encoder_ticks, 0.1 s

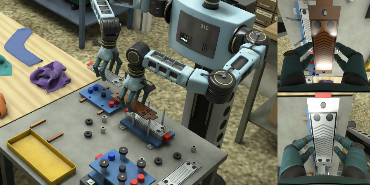R joints 88 70 -91 130 -92 88 59, 372 -239 138, 0 0 -100, -100 0 0, 53, tips 19 -35 131, 19 35 131, -19 35 131, -19 -35 131. L joints 80 12 -79 89 -99 98 75, 447 -16 148, -1 0 -100, 100 0 -1, 53, tips 18 35 131, 19 -34 131, -19 -34 131, -19 35 131. Torso joints 744. Base. Camera 1442 819 1125, -63 -52 -58, -68 73 9
3054,2850,1013,3522,1002,3052,2720,53,19,-35,131,19,35,131,-19,35,131,-19,-35,131,2961,2189,1144,3058,917,3167,2900,53,18,35,131,19,-34,131,-19,-34,131,-19,35,131,744,0,0,2048

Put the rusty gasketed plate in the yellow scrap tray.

3055,2851,1014,3524,1002,3052,2721,38,19,-27,129,19,21,129,-19,21,129,-19,-20,129,2982,2060,1132,2811,898,3132,2786,38,18,26,130,19,-20,129,-19,-20,129,-19,20,129,744,0,0,2048
